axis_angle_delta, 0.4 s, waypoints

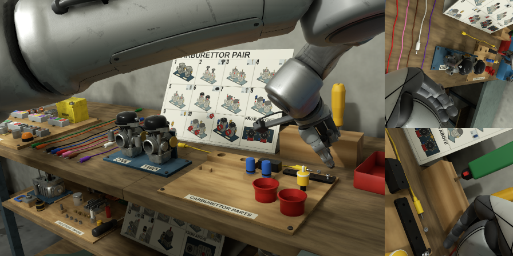R 714 -395 883, 23 -37 -90, 92 37 8, 5, tips 16 35 134, 17 66 135, 7 47 80, -11 43 71. L 576 360 1089, -58 -80 18, -27 39 88, 22, tips 15 -31 134, 25 -69 136, 6 -70 135, -11 -70 131. Base. Camera -33 -636 1204, 74 60 -30, 61 -79 -8

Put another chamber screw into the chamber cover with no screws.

right position: 0.0 0.2 -3.4; rotation: 0.91 0.40 -0.09 0.6; gripper: 0.5; thumb: 0.0 0.0 0.0; index: 0.0 0.0 0.0; middle: -0.1 0.0 0.0; ring: 0.0 0.0 0.1
left position: 0.0 0.0 0.0; rotation: -0.95 -0.30 -0.09 0.1; gripper: 2.2; thumb: 0.0 0.0 0.1; index: 0.0 0.0 0.0; ring: 0.0 0.0 0.0
base: 0.0 0.0 0.0
